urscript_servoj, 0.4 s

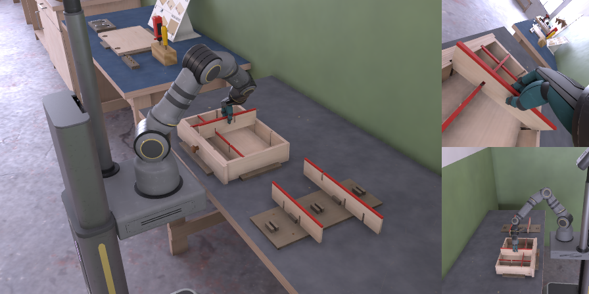R joints 23 32 47 109 22 37 -87, 424 219 952, -1 2 -100, 5 100 2, 1, tips 12 32 104, 21 45 106, 5 46 105. Torso joints 573. Base. Camera -289 -1119 1778, 38 76 -53, 88 -47 -4
servoj([0.4073, 0.5532, 0.8175, 1.8950, 0.3863, 0.6534, -1.5185])
rq_move(251)
set_thumb([0.012, 0.032, 0.104])
set_index([0.021, 0.045, 0.106])
set_middle([0.005, 0.046, 0.105])
set_torso([0.573])
set_base([0.000, 0.000, 0.0000])

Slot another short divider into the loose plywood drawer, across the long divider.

servoj([0.3889, 0.6265, 0.7935, 1.9046, 0.3665, 0.5879, -1.5503])
rq_move(255)
set_thumb([0.014, 0.043, 0.100])
set_index([0.019, 0.038, 0.103])
set_middle([0.005, 0.041, 0.103])
